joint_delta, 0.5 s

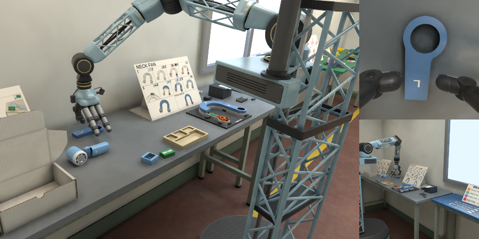R joints -20 76 41 76 -58 50 -114, 623 546 45, 0 -1 -100, -98 -22 0, 42, tips 0 -34 158, 30 122 159, 0 32 160, -30 124 157. Torso joints 677. Base. Camera -572 961 626, 72 -57 -40, -59 -80 7

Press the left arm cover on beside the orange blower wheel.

R491524490479495489497500t500501499i500503497m500500500r500500500
